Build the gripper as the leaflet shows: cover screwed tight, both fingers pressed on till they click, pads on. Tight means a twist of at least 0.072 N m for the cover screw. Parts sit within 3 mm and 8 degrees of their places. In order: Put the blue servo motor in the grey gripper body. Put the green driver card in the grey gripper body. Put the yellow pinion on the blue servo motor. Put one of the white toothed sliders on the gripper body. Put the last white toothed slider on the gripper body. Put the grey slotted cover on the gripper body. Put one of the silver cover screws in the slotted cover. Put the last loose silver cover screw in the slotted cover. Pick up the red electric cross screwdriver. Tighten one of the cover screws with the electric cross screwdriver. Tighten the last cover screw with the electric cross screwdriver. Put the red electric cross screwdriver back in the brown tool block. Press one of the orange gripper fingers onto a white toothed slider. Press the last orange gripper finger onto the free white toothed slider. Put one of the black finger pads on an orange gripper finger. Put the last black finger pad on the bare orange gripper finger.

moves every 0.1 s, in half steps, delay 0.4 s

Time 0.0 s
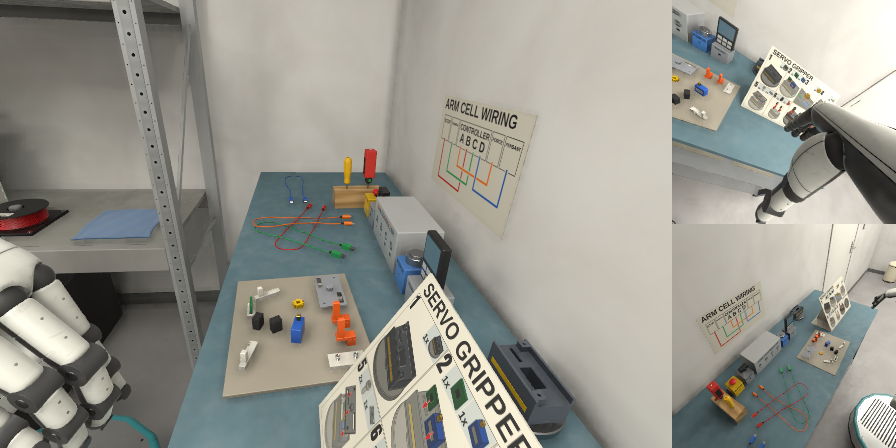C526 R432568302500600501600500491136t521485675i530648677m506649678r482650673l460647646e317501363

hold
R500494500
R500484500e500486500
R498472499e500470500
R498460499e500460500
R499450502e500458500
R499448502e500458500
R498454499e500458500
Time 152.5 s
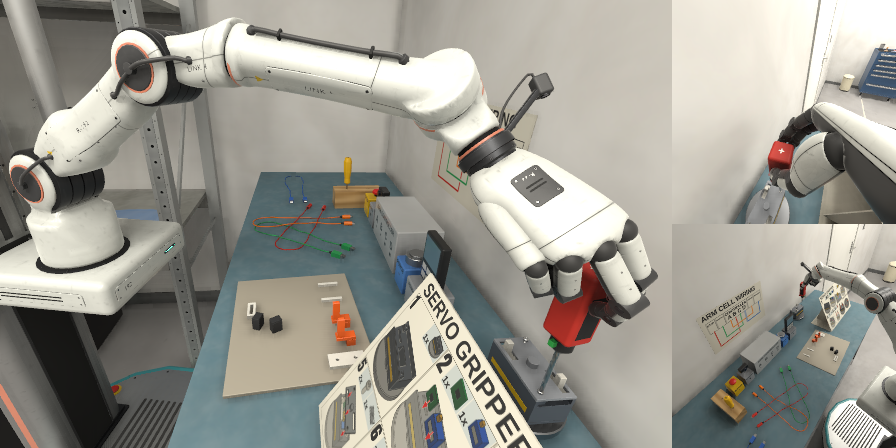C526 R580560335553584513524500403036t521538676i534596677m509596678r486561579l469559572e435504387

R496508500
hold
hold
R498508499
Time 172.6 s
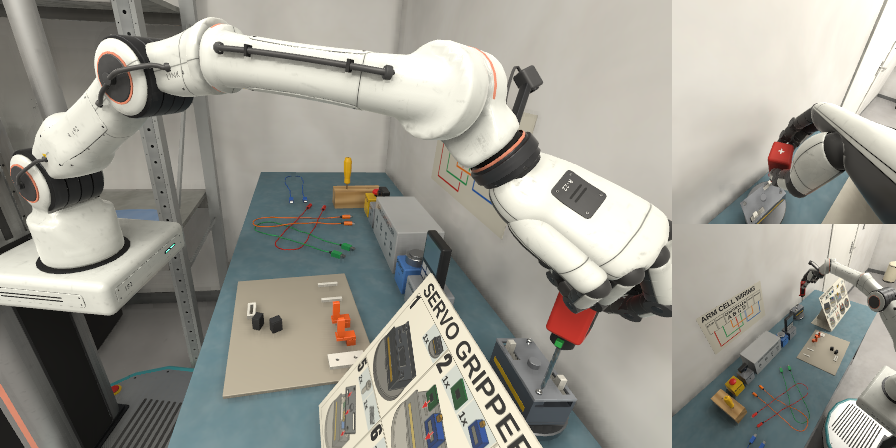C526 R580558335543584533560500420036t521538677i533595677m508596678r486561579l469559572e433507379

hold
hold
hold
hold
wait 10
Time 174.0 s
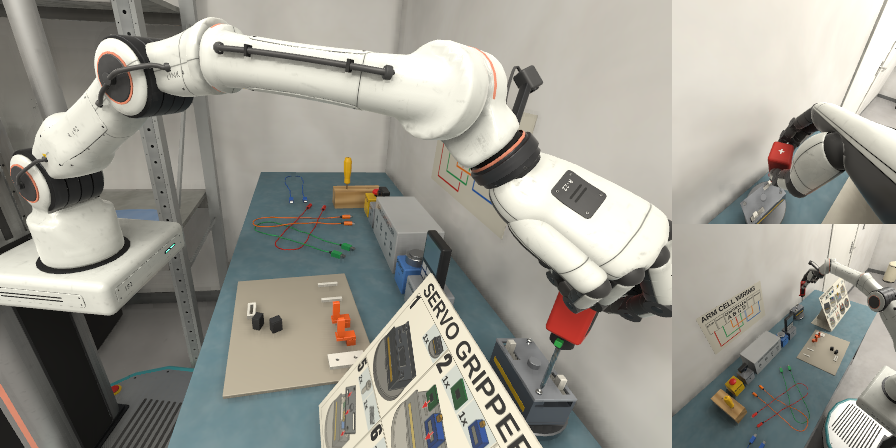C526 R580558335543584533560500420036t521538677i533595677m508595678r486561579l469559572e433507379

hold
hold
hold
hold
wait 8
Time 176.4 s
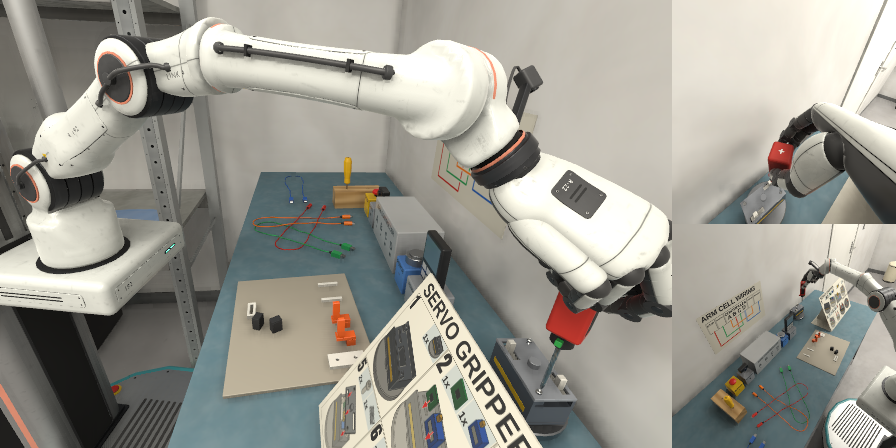C526 R580558335543584533560500420036t521538677i533595677m508595678r486561579l469559572e433507379

hold
hold
hold
hold
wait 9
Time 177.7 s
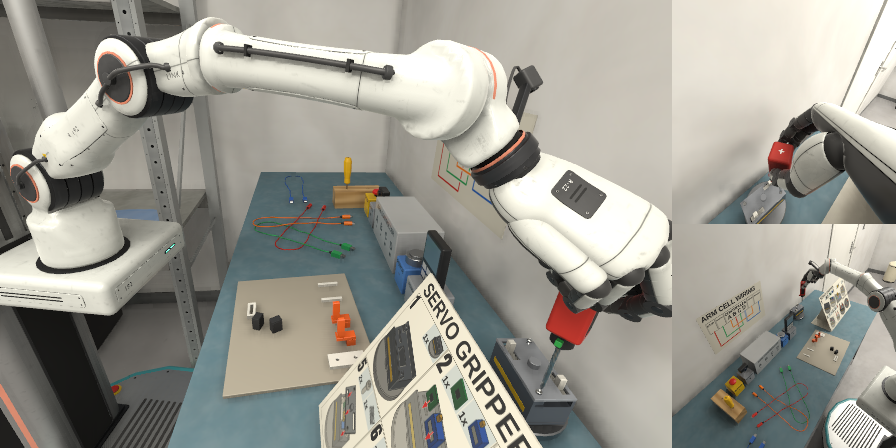C526 R580558335543584533560500420036t521538677i533595677m508596678r486561579l469559572e433507379

hold
hold
hold
hold
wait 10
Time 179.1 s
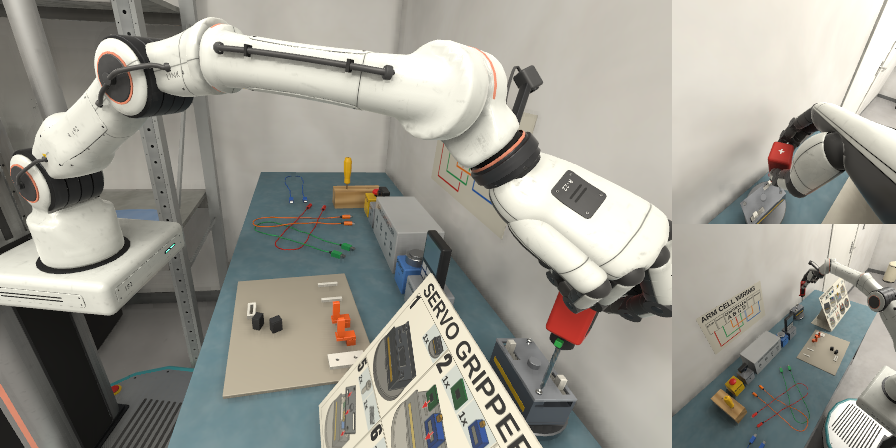C526 R580558335543584533560500420036t521538677i533595677m508596678r486561579l469559572e433507379

hold
hold
hold
Rt500528492i500490498
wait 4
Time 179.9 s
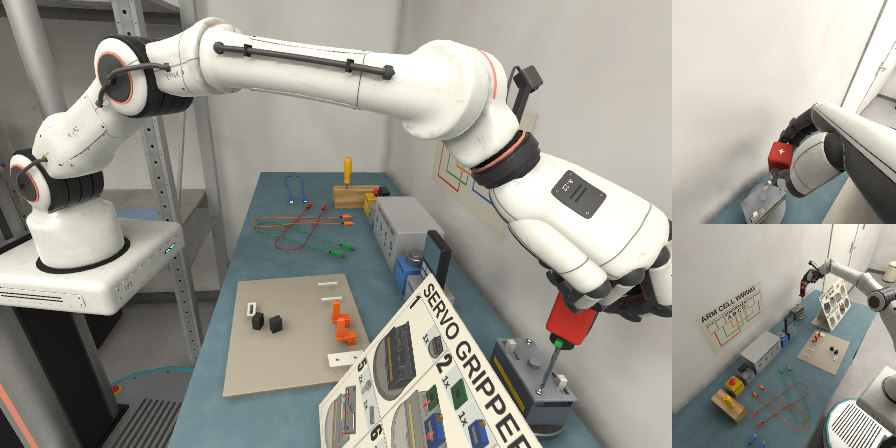C526 R580558335543584533560500420036t521538677i533595677m508596678r486561579l469559572e433507379

hold
hold
hold
hold
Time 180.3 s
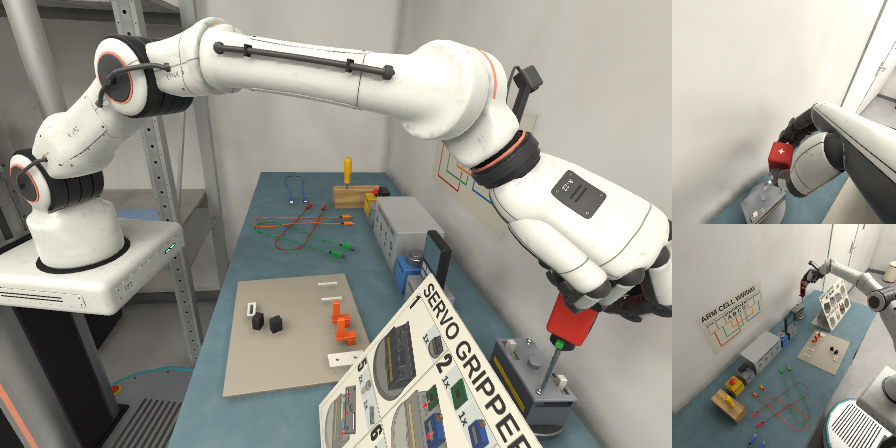C526 R580558335543584533560500420036t520538677i534595677m508596678r486561579l469559572e433507379

hold
hold
hold
Rt502527492
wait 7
Rt503527492i499489497
hold
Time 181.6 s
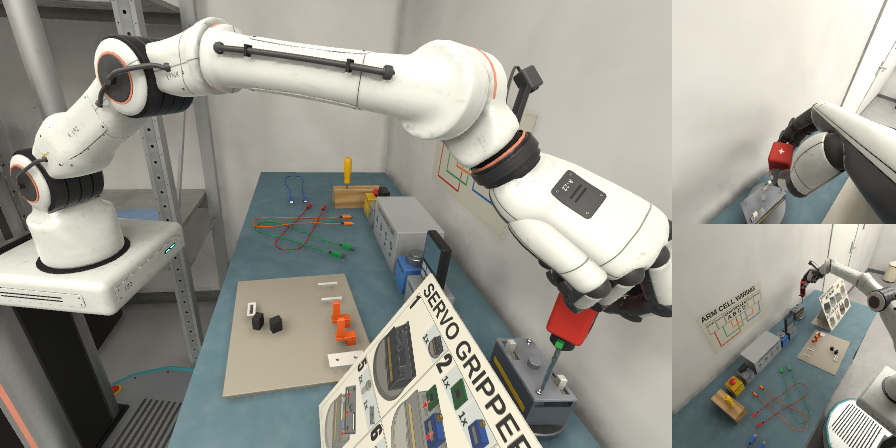C526 R580558335543584533560500420036t520538677i534595677m508596678r486561579l469559572e433507379

hold
hold
hold
hold
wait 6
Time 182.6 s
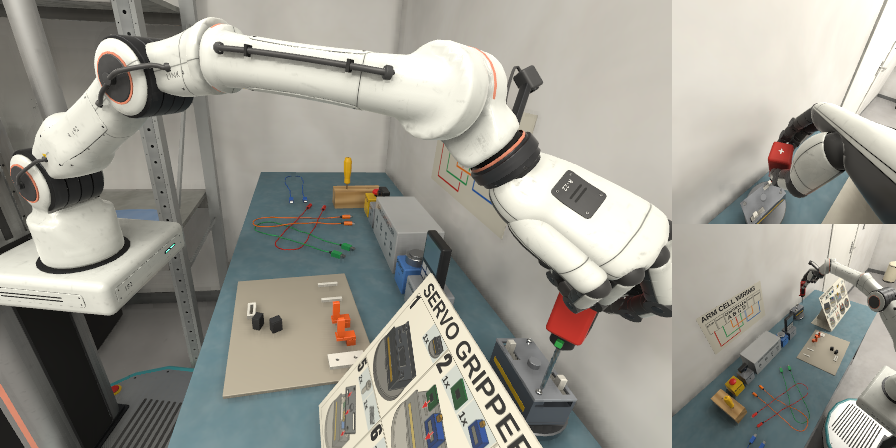C526 R580558335543584533560500420036t520538677i534595677m509596678r486561579l469559572e433507379

hold
hold
hold
hold
hold
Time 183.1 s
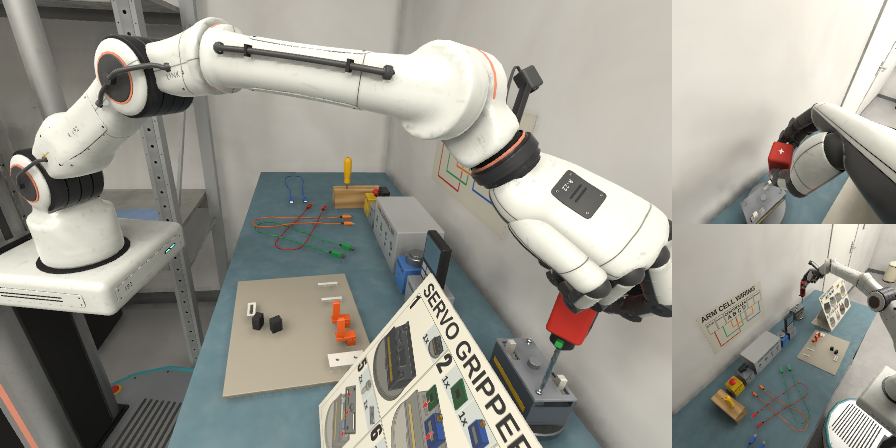C526 R580558335543584533560500420036t520538677i534595677m509596678r486561579l469559572e433507379

hold
hold
hold
Rt504528492
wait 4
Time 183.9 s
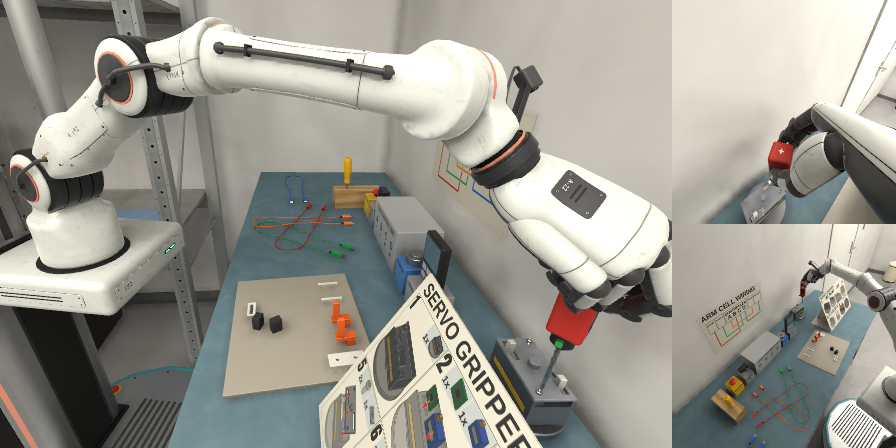C526 R580558335543584533560500420036t520538677i534595677m509596678r486561579l469559572e433507379

hold
hold
hold
hold
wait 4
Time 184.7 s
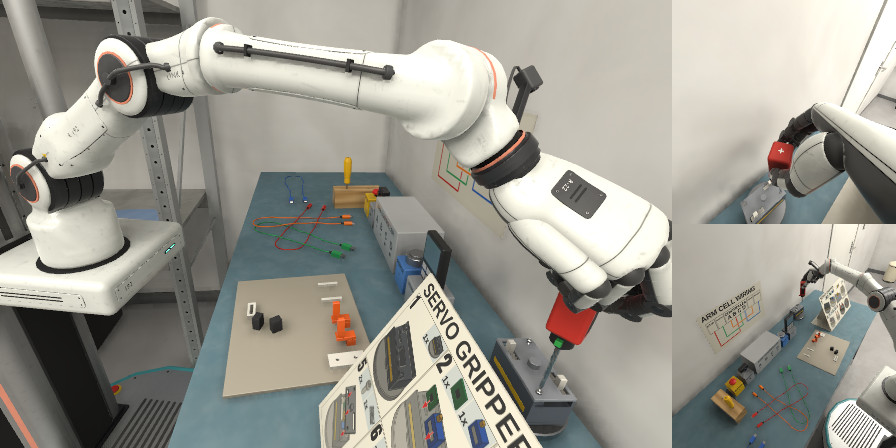C526 R580558335543584533560500420036t521538677i534595677m509596678r486561579l469559572e433507379

hold
hold
hold
hold
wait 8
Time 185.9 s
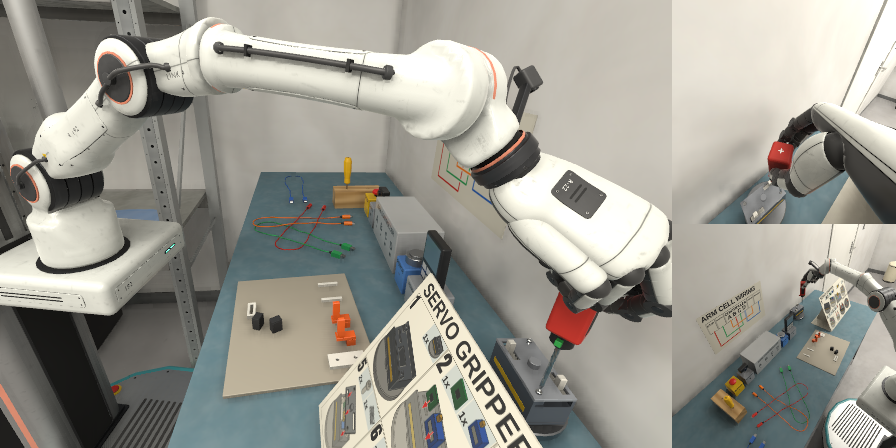C526 R580558335543584533560500420036t521538677i534595677m509596678r486561579l469559572e433507379

hold
hold
Rt502528492
hold
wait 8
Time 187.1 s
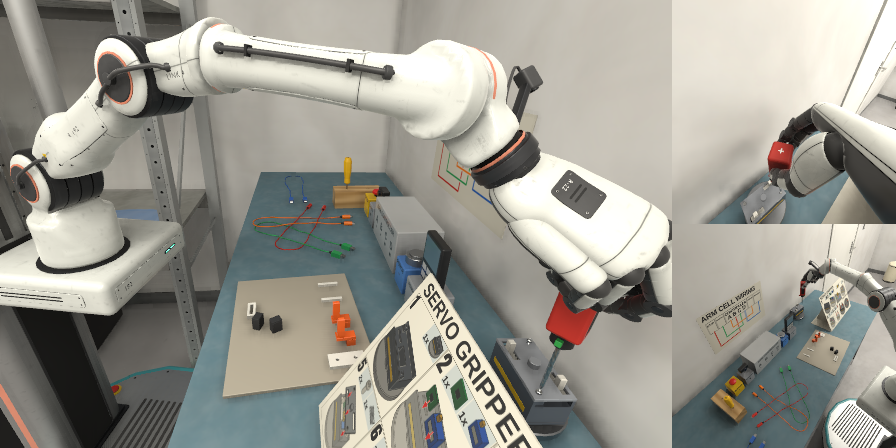C526 R580558335543584533560500420036t521538677i534595677m509596678r486561579l469559572e433507379

hold
hold
hold
hold
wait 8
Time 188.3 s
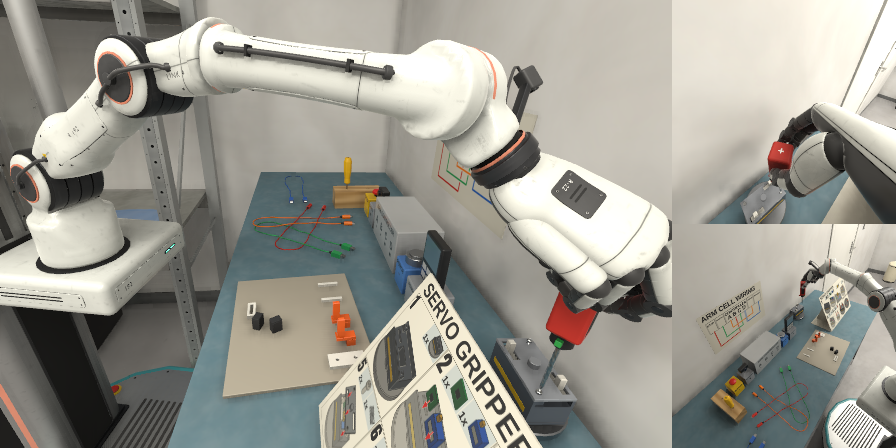C526 R580558335543584533560500420036t521538677i534595677m509596678r486561579l469559572e433507379

hold
hold
hold
hold
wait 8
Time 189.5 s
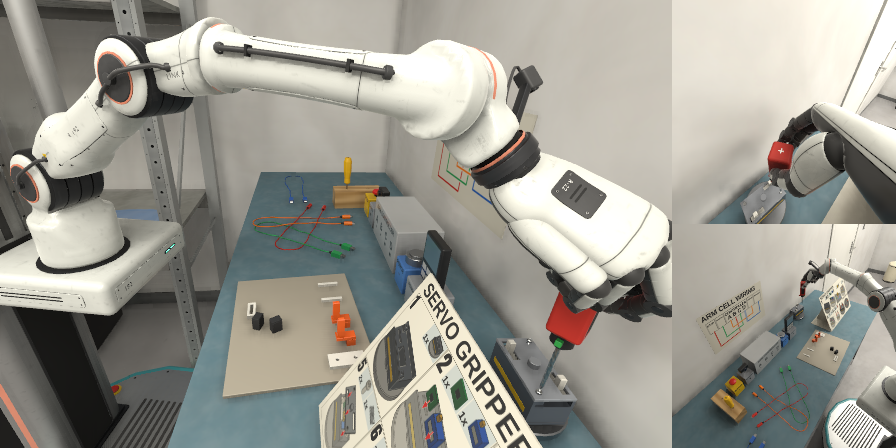C526 R580558335543584533560500420036t521538677i534595677m509596678r486561579l469559572e433507379

hold
hold
hold
hold
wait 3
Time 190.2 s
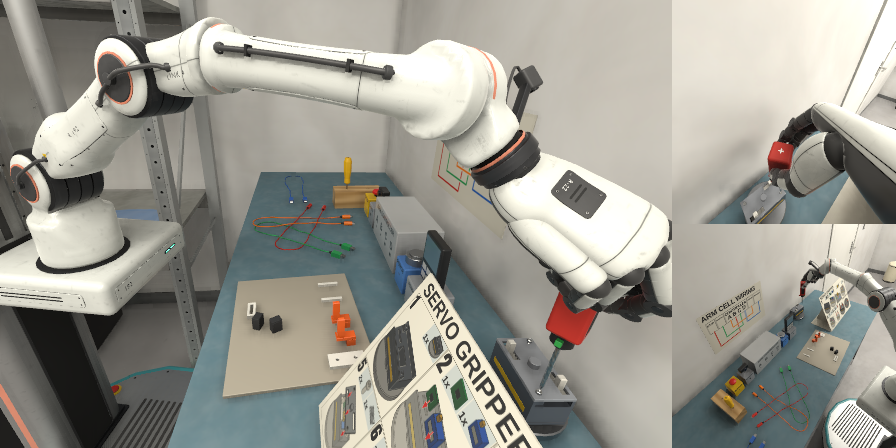C526 R580558335543584533560500420036t521538677i534595677m509596678r486561579l469559572e433507379

hold
hold
hold
hold
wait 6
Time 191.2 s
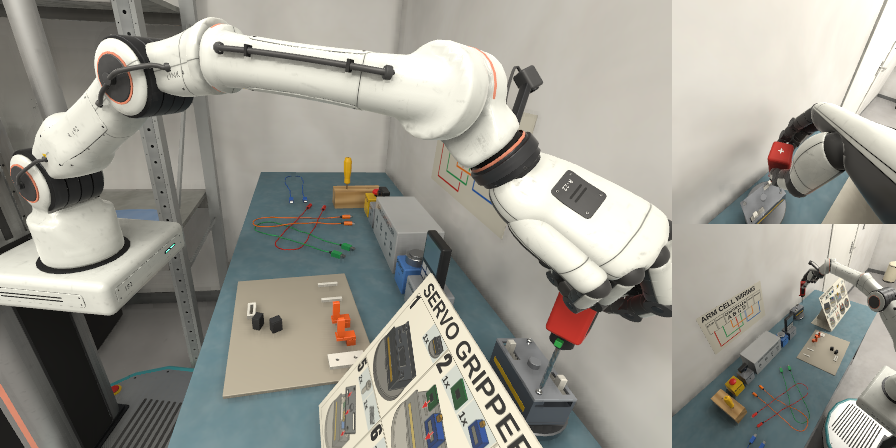C526 R580558335543584533560500420036t521538677i534595677m509596678r486561579l469559572e433507379

hold
hold
hold
hold
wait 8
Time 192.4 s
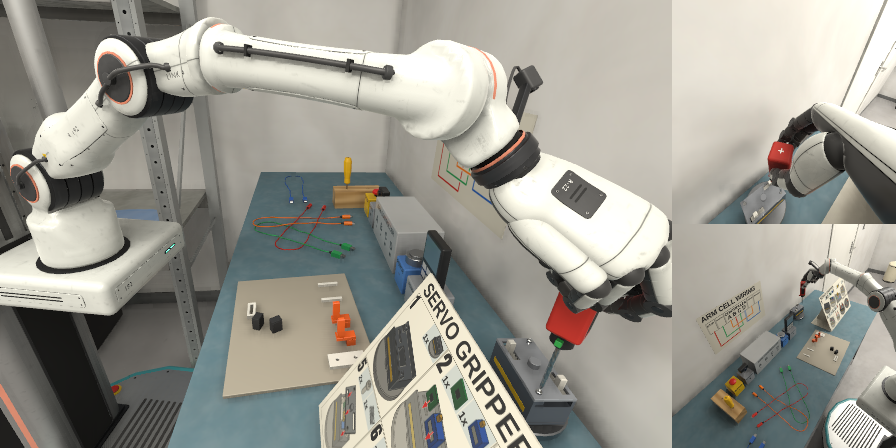C526 R580558335543584533560500420036t521538677i534595677m509596678r486561579l469559572e433507379

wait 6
R498478506500502500500
R501462513500504500500
R508460540500514500500
R518476565500524500500
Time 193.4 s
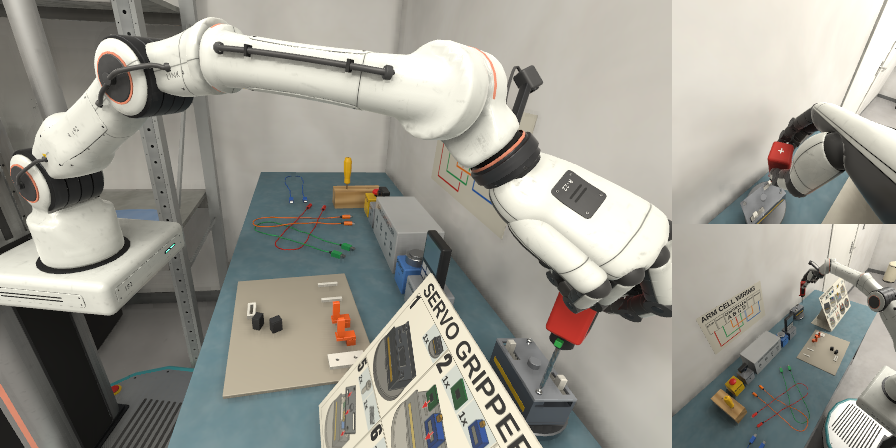C526 R580558335543584533560500420036t521538677i534595677m509596678r486561579l469559572e433507379

R524486582499530502500
R524494582501530503500
R521500573499528502500
R516508558499522502500
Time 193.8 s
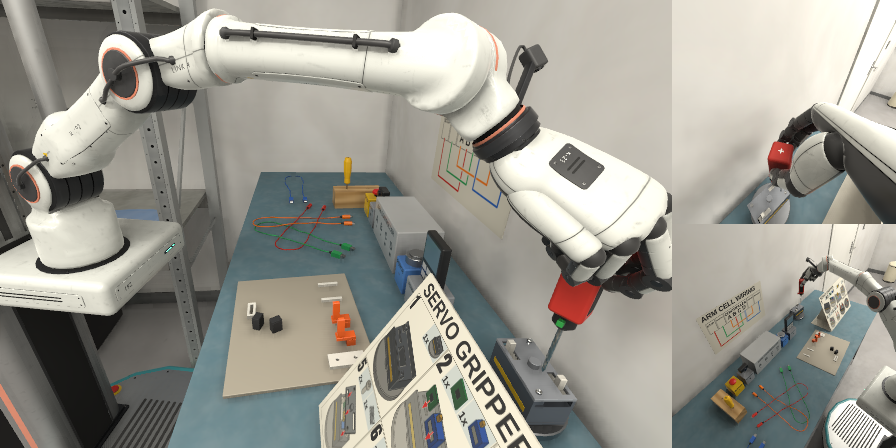C526 R582552340546584530554501416036t521538677i534595677m509596678r486561579l469559572e434505381

R511512539500512500500
R503516519500506500500
R498510506
hold
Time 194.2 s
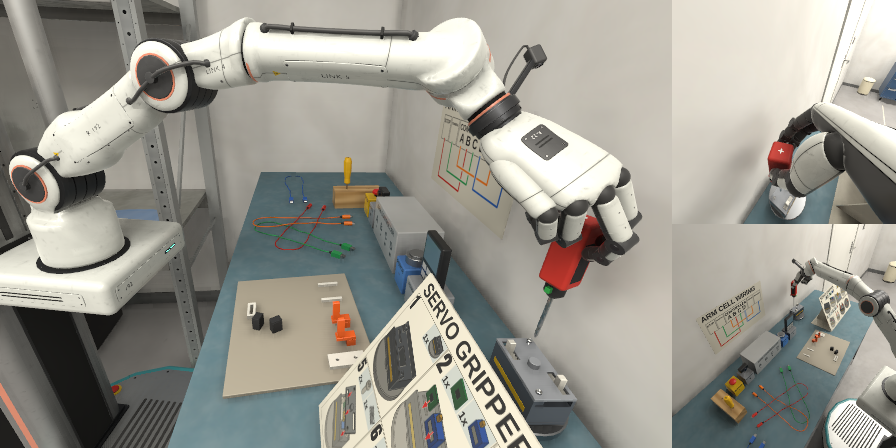C526 R588552356550584520535501406036t521538677i534595677m509596678r486561579l469559572e438507392

hold
hold
hold
hold
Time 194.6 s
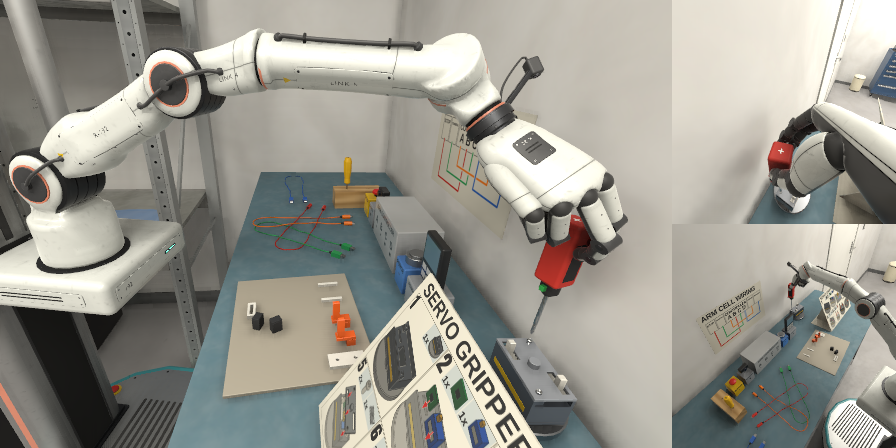C526 R589555360551584518531501405036t521538677i534595677m509596678r486561579l469559572e440509396

hold
hold
Rt501528492i498488497m500486496
hold
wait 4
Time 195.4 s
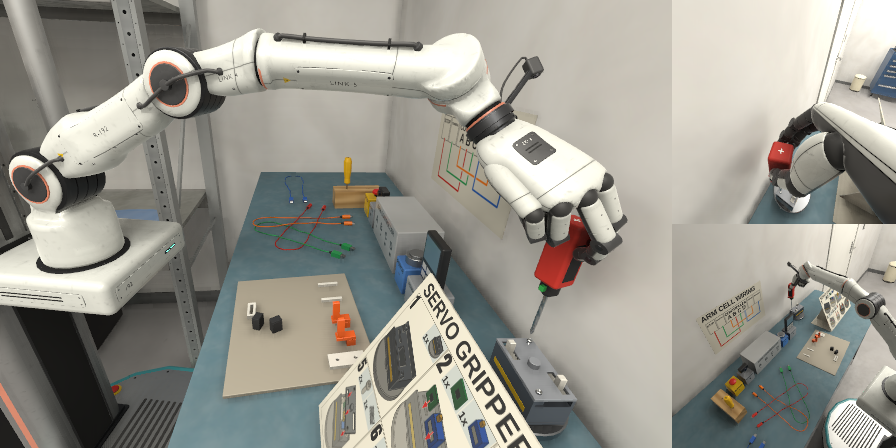C526 R589555360550584518531502405036t520538677i533595677m509596678r486561579l469559572e440509396

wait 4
Rt503527492
hold
hold
hold
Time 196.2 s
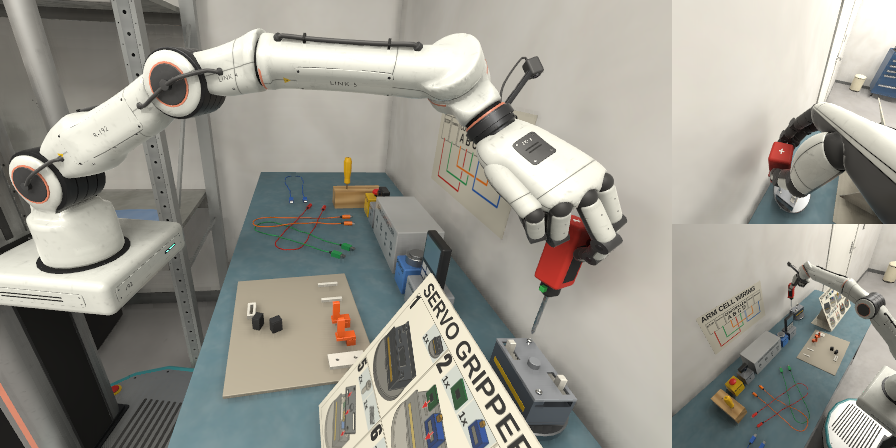C526 R589555360550584518531502405036t520538677i533595677m509596678r486561579l469559572e440509396

hold
hold
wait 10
Rt504527492m499485495
hold
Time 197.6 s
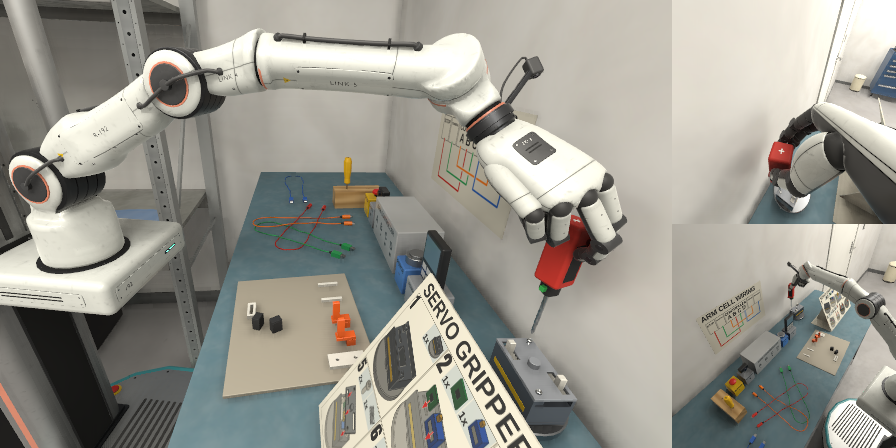C526 R589555360550584518531502405036t520538677i533595677m509596678r486561579l469559572e440509396

hold
hold
hold
hold
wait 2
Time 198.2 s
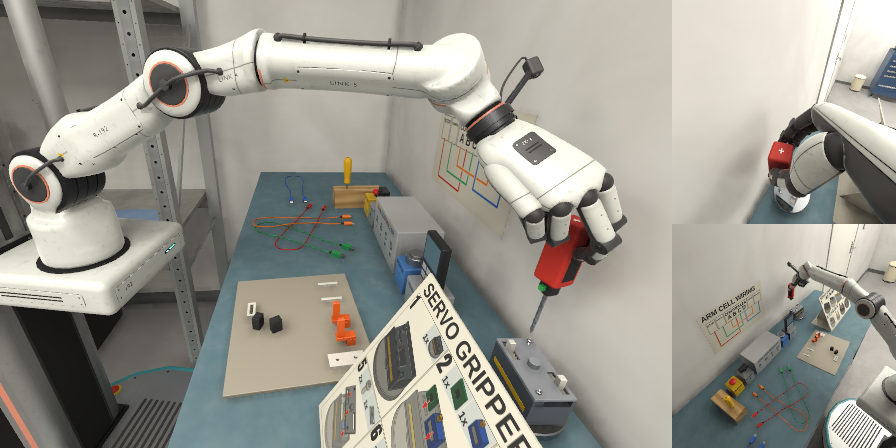C526 R589555360550584518531502405036t521538677i533595677m509596678r486561579l469559572e440509396

hold
hold
hold
hold
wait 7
